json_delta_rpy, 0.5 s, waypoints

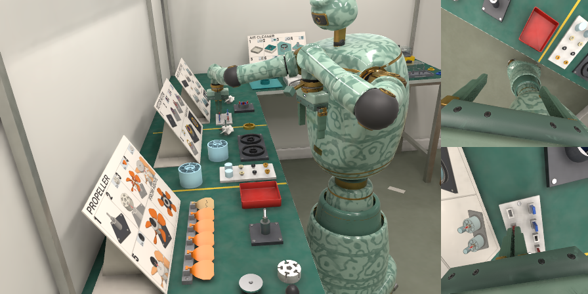R 356 -678 41, 0 0 -100, -97 26 0, 4. L 291 191 260, 0 0 -100, 0 -100 0, 110. Base. Camera 821 1161 716, -22 -88 -42, -96 27 -7

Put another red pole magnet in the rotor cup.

{"right": {"position": {"x": -14.6, "y": -8.3, "z": 43.7}, "rotation": {"roll": -0.1, "pitch": 0.0, "yaw": 15.4}, "grip": 0.00}, "left": {"position": {"x": 0.2, "y": 0.1, "z": -0.1}}, "base": {"forward": 0.0, "left": -0.1, "turn_left": 0.0}}
